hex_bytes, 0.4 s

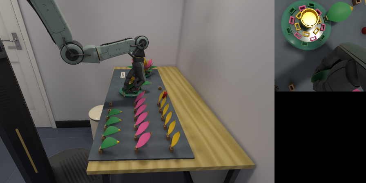R -59 401 787, -60 64 -48, 57 76 31, 0, tips 20 48 148, 31 65 150, 8 63 150, -13 52 67. Base. Camera 509, 0 47 88, 100 0 0

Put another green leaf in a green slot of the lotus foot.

998A4543A7F757D5CFFF6800800800800800800800800800800800800800800800
